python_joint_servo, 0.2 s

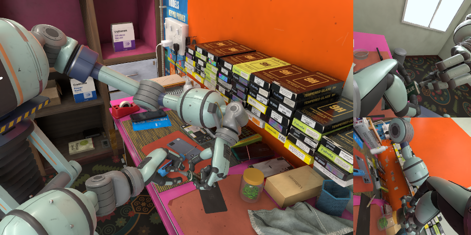R joints 77 30 -104 109 148 21 -107, 527 98 193, 64 46 -62, -8 84 54, 7, tips 15 30 123, 16 62 124, 6 43 74, -10 40 66. L joints 53 23 -36 60 95 -95 -13, 554 118 161, -68 -34 -65, -54 83 13, 18, tips 16 -24 107, 17 -69 108, 6 -45 63, -10 -43 55. Torso joints 418. Camera 687 -360 671, -29 79 -53, 94 34 0
right.servo_j([1.340, 0.532, -1.819, 1.907, 2.575, 0.369, -1.873])
right.gripper.move(0.007)
right.move_thumb(0.015, 0.030, 0.123)
right.move_index(0.016, 0.062, 0.124)
right.move_middle(0.006, 0.043, 0.074)
right.move_ring(-0.010, 0.040, 0.066)
left.servo_j([0.930, 0.398, -0.631, 1.046, 1.663, -1.658, -0.234])
left.gripper.move(0.018)
left.move_thumb(0.016, -0.024, 0.107)
left.move_index(0.017, -0.069, 0.108)
left.move_middle(0.006, -0.045, 0.063)
left.move_ring(-0.010, -0.043, 0.055)
torso.move(0.418)

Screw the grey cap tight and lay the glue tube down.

right.servo_j([1.330, 0.526, -1.812, 1.889, 2.560, 0.351, -1.868])
right.gripper.move(0.014)
right.move_thumb(0.015, 0.025, 0.124)
right.move_index(0.015, 0.068, 0.125)
right.move_middle(0.006, 0.043, 0.075)
right.move_ring(-0.010, 0.040, 0.067)
left.gripper.move(0.003)
left.move_thumb(0.016, -0.029, 0.105)
left.move_index(0.018, -0.061, 0.105)
